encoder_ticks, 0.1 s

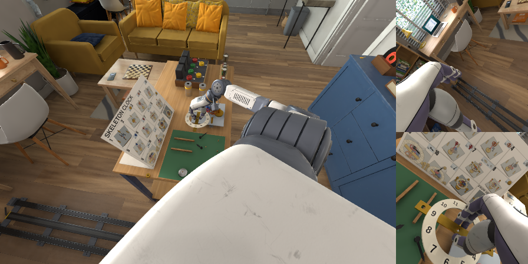R joints -15 54 11 91 82 -56 -44, 434 -480 134, -1 2 -100, 87 50 1, 14, tips 16 31 124, 23 61 126, 6 60 126, -10 42 56, -22 41 51. L joints 95 43 -68 113 68 -97 64, 540 151 523, 0 0 -100, -100 0 0, 96, tips 15 12 123, 21 -106 124, 4 -106 125, -13 -107 122, -28 -104 102. Torso joints 867. Base. Head -52 55. Camera 95 -57 767, 36 -45 -82, -78 -62 0
1876,2665,2169,3082,2977,1415,1545,14,16,31,124,23,61,126,6,60,126,-10,42,56,-22,41,51,3125,2537,1274,3331,2823,939,2774,96,15,12,123,21,-106,124,4,-106,125,-13,-107,122,-28,-104,102,867,0,0,2048,1461,2673

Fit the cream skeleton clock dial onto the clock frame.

1924,2683,2182,2946,3058,1363,1412,0,16,40,121,23,56,125,7,57,124,-10,42,57,-21,41,52,3125,2537,1274,3330,2823,939,2774,96,15,12,123,21,-106,124,4,-106,125,-13,-107,122,-28,-104,102,867,0,0,2048,1461,2673
